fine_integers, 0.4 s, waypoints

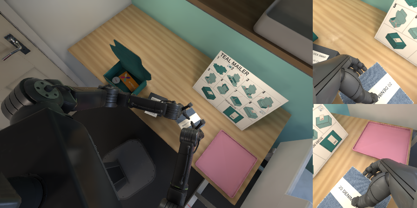R 529 -42 945, 38 58 -72, 28 -81 -51, 55, tips 13 6 105, 18 73 106, 4 73 105, -10 73 102, -23 75 92. L 528 45 945, 38 -58 -72, -27 -82 51, 55, tips 12 -6 105, 18 -73 105, 3 -73 105, -10 -73 102, -23 -74 92. Base. Camera 260 -59 1736, 19 29 -94, 85 -53 1
52897,-4207,94491,-24563,-2002,-6153,5476,1266,555,10482,1787,7277,10562,364,7304,10518,-1043,7297,10209,-2310,7507,9170,52824,4481,94466,24625,-1966,6076,5489,1220,-559,10476,1814,-7315,10514,327,-7301,10522,-1021,-7315,10242,-2260,-7361,9212,0,0,0

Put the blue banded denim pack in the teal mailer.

52872,-3830,94607,-24461,-2016,-6166,3972,1278,541,10482,1761,7294,10525,321,6271,10399,-1089,7320,10221,-2338,7536,9152,52790,4204,94582,24516,-1983,6083,3998,1214,-618,10479,1820,-7310,10514,382,-6147,10346,-1023,-7303,10254,-2285,-7505,9238,-492,877,110
